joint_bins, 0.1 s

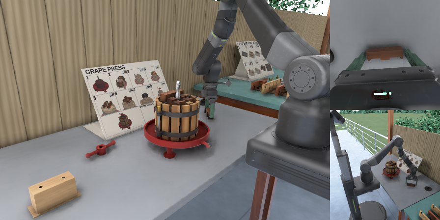R joints 18 61 82 -2 39 -63, 544 -227 28, -2 -2 -100, -73 68 1, 110. Torso joints 491. Base. Camera -105 741 440, 67 -67 -34, -70 -71 2

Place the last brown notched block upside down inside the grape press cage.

141 129 125 173 132 80 255 128 128 128 128
